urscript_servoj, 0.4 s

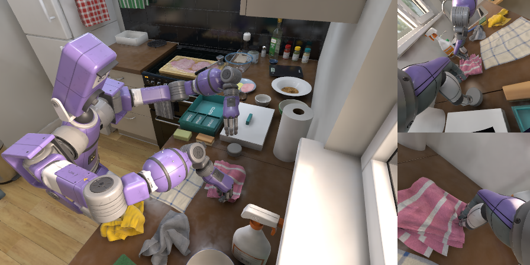R joints 130 19 -103 85 -118 71 -100, 640 -27 18, 2 -1 -100, 99 -12 2, 0, tips 14 39 125, 21 50 126, 3 50 126, -12 47 121. L joints 109 40 -44 63 99 -95 -58, 609 229 122, 10 -7 -99, -17 98 -9, 47, tips 15 -16 124, 21 -78 125, 4 -78 125, -12 -78 121. Torso joints 369. Base. Camera 723 -506 754, -24 71 -66, 96 29 -5
servoj([2.2666, 0.3389, -1.8029, 1.4768, -2.0676, 1.2371, -1.7419]) # right
rq_move(255) # right
set_thumb([0.014, 0.039, 0.125]) # right
set_index([0.021, 0.050, 0.126]) # right
set_middle([0.003, 0.050, 0.126]) # right
set_ring([-0.012, 0.047, 0.121]) # right
servoj([1.9110, 0.6995, -0.7736, 1.1019, 1.7200, -1.6497, -1.0141]) # left
rq_move(131) # left
set_thumb([0.015, -0.016, 0.124]) # left
set_index([0.021, -0.078, 0.125]) # left
set_middle([0.004, -0.078, 0.125]) # left
set_ring([-0.012, -0.078, 0.121]) # left
set_torso([0.369])
set_base([0.000, 0.000, 0.0000])

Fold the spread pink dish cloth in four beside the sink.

servoj([2.2914, 0.3328, -1.7855, 1.4705, -2.0400, 1.2586, -1.7606]) # right
set_thumb([0.021, 0.079, 0.102]) # right
set_index([0.018, 0.024, 0.111]) # right
set_middle([0.005, 0.038, 0.118]) # right
